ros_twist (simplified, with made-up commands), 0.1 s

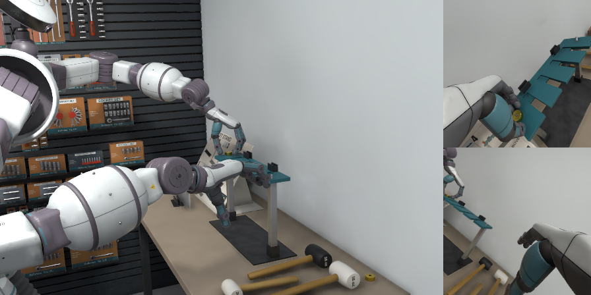R 563 -423 301, 55 15 -82, 79 21 57, 119, tips 21 -14 152, 30 130 154, 6 130 155. L 764 175 290, 0 1 -100, -92 40 0, 35, tips 21 -30 154, 30 -86 155, 6 -86 154. Base. Camera 114 -1455 693, 35 91 -22, 93 -37 -4

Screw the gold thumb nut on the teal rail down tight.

right_twist: {linear: {x: 0.000, y: 0.000, z: 0.000}, angular: {x: 0.00, y: 0.00, z: 0.00}}
right_gripper: {position: 0.119}
right_thumb: {thumb_x: 0.000, thumb_y: 0.000, thumb_z: 0.000}
right_index: {index_x: 0.000, index_y: 0.000, index_z: 0.000}
right_middle: {middle_x: 0.000, middle_y: 0.000, middle_z: 0.000}
left_twist: {linear: {x: 0.004, y: 0.002, z: 0.006}, angular: {x: 0.00, y: 0.00, z: 0.26}}
left_gripper: {position: 0.035}
left_thumb: {thumb_x: 0.000, thumb_y: 0.000, thumb_z: 0.000}
left_index: {index_x: 0.000, index_y: 0.000, index_z: 0.000}
left_middle: {middle_x: 0.000, middle_y: 0.000, middle_z: 0.000}
cmd_vel: {linear: {x: 0.000, y: 0.000}, angular: {z: 0.00}}
